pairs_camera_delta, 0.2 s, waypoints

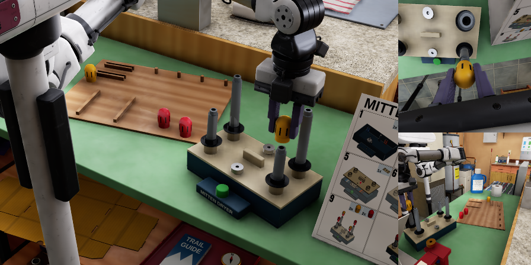R 154 -8 1013, -2 83 56, 86 30 -41, 30. Base. Camera 768, 2 -83 -56

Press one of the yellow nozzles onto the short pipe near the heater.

position x=+0 y=+8 z=+6 rotation rx=+0.1 ry=+0.4 rz=+0.4 grip=-30 | base forward=-1 left=+0 turn_left=+0.0
